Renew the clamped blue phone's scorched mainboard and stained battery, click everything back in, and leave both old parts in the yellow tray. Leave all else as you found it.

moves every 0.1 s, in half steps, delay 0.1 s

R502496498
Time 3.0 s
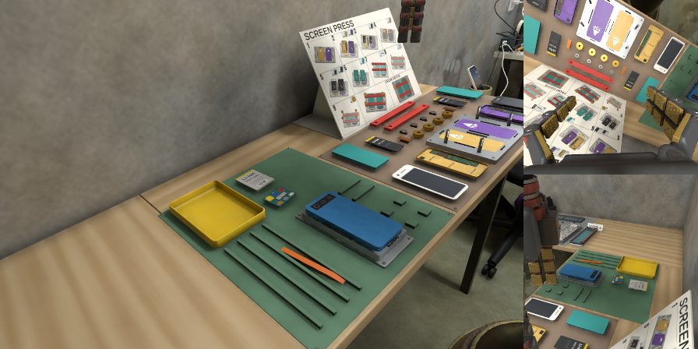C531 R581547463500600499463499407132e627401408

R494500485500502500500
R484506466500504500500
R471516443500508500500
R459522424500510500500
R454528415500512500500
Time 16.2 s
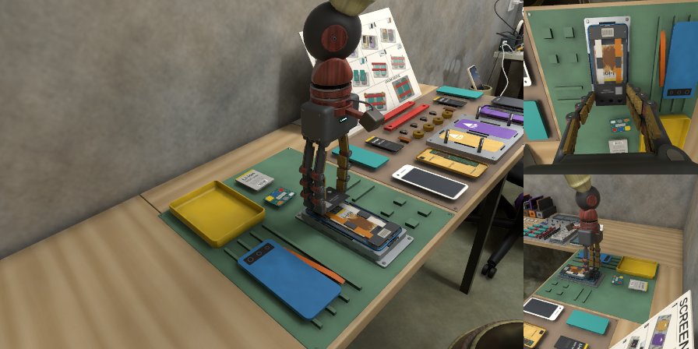C531 R520595380500600500424500435065e575435374

R502496502
R507496505
R520494520
R539494540
R560498564
R573508574
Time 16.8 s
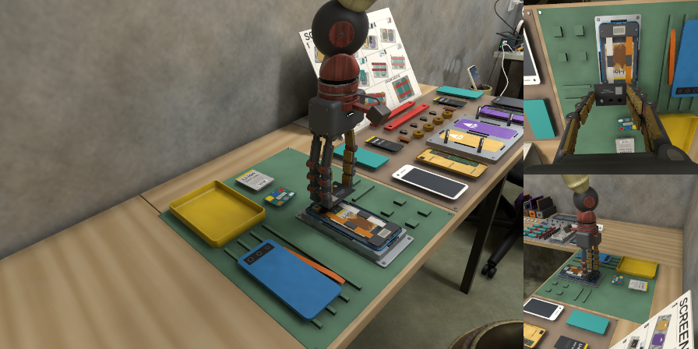C531 R527594387500600500424500435065e578433379

R564528567
R548542549
R525536523
R509520507
R502506500
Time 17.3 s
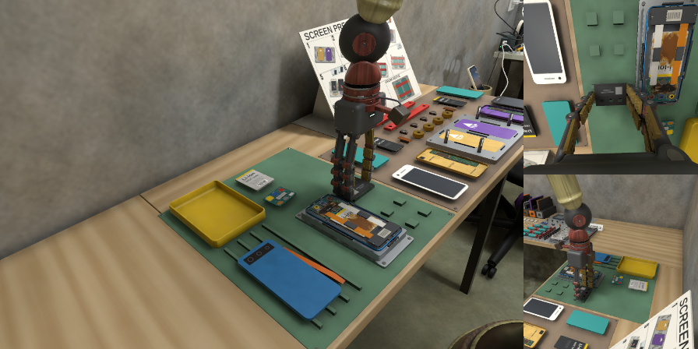C531 R537603398500600500424500435065e579437387

R502502500500500500510
R502500502500500500508
R502498502
hold
hold
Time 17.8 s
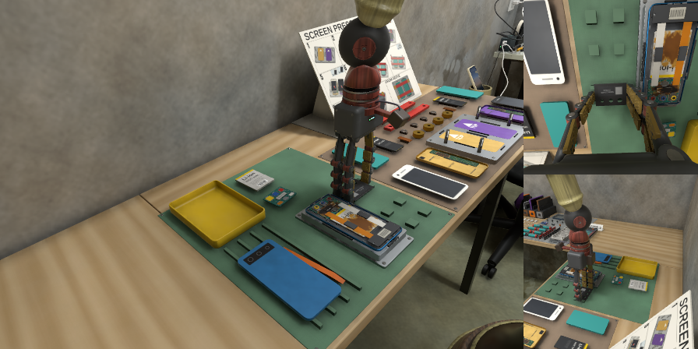C531 R537603398500600500424500435067e578437387

hold
hold
hold
R502490502
R502480498
R503462477500500500503
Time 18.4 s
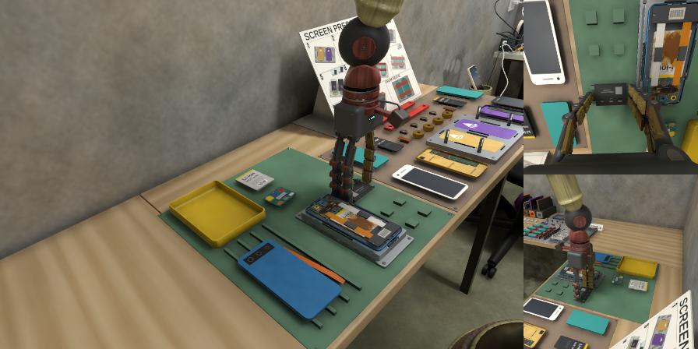C531 R537602398500600500424500435073e579436387

R505452451
R506462425
R508482407
R506492397498500500500
R507490399
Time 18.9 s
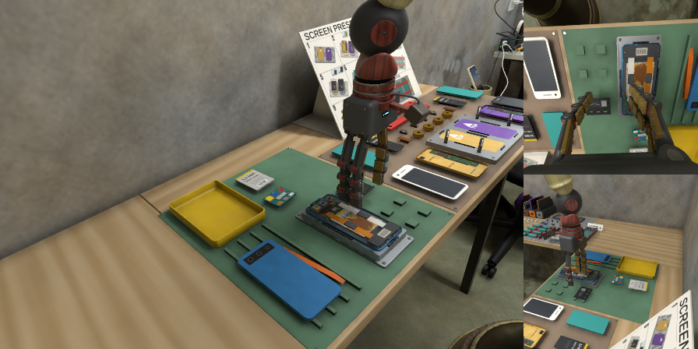C531 R538595378500600501424501435076e581429373

R508490407
R509494416
R509502437
R505506457
R504506479
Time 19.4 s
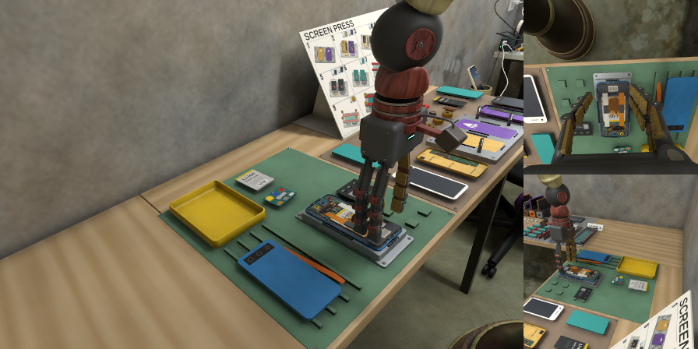C531 R539595358500600501424500435076e581429360

hold
hold
hold
R502504502
R502512502
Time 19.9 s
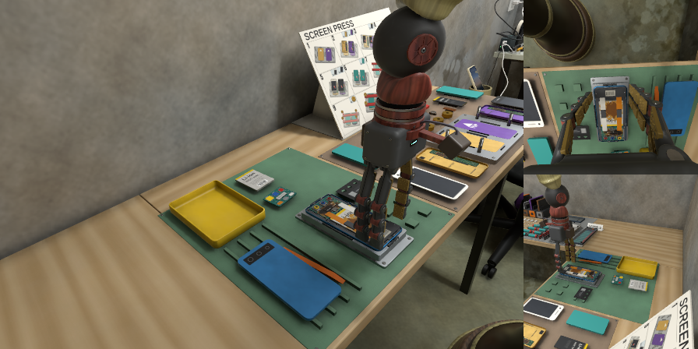C531 R539596357500600500424500435076e581430360

R502514502
R502508502
R502502502
hold
R502496502500500500483
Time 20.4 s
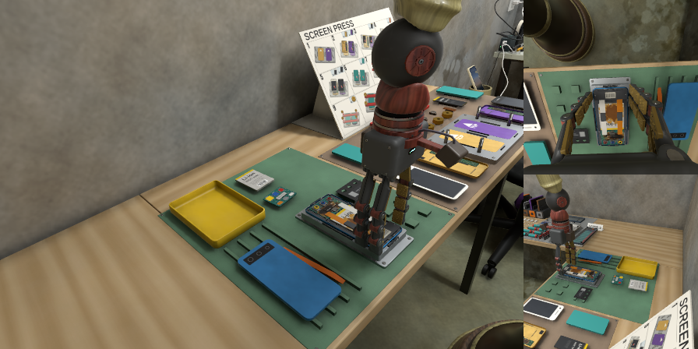C531 R539598358500600500424500435076e580432360

hold
hold
hold
hold
hold
hold
